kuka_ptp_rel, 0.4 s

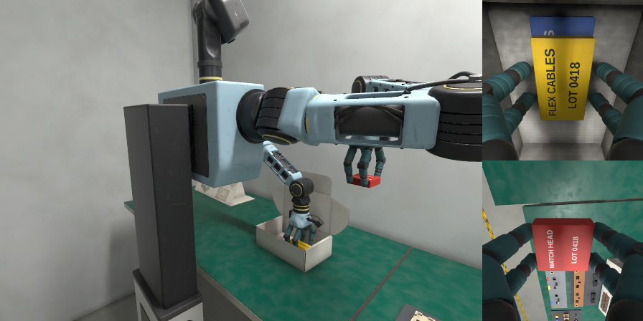R joints 67 84 -53 137 99 -102 53, 329 -290 1171, 0 0 -100, 100 0 0, 52, tips 19 -34 131, 19 35 131, -19 34 131, -19 -34 131. L joints 77 -5 -125 74 85 -55 85, 384 -53 855, 0 0 -100, -100 -1 0, 63, tips 19 40 131, 19 -39 131, -19 -39 131, -19 39 131. Torso joints 843. Base. Camera -303 -573 1337, 61 77 -19, 78 -62 -2

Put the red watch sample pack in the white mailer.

R: GRIP(37.1)
L: PTP_REL {A1 3.68, A2 1.79, A3 1.79, A4 4.90, A5 0.81, A6 -2.08, A7 1.47}
L: GRIP(67.4)
L: SET_thumb({thumb_x 0.0, thumb_y -1.2, thumb_z 0.0})
L: SET_index({index_x 0.0, index_y 1.4, index_z 0.1})
L: SET_middle({middle_x 0.0, middle_y 1.4, middle_z 0.1})
L: SET_ring({ring_x 0.0, ring_y -1.3, ring_z 0.0})
